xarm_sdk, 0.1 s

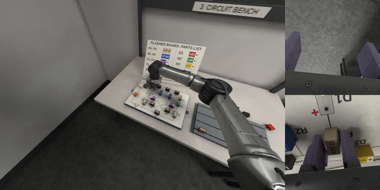R 641 -314 27, 0 -1 -100, 79 62 -1, 27. L 526 452 264, 0 0 -100, 64 -77 0, 94. Base. Head -25 52. Camera 228 -32 558, 56 -26 -79, -42 -91 0
right.set_servo_cartesian([641.0, -314.0, 26.6, -179.6, 0.3, 128.2])
right.set_gripper_position(243)
left.set_servo_cartesian([525.9, 451.8, 264.0, 179.9, -0.2, 39.8])
left.set_gripper_position(850)
base.move(0.0, 0.0, 0.0)
head.move(-24.9, 51.9)

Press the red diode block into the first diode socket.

right.set_servo_cartesian([640.1, -313.6, 30.6, -179.5, 0.3, 128.2])
right.set_gripper_position(288)
left.set_servo_cartesian([525.7, 452.2, 264.2, 179.9, -0.2, 39.8])
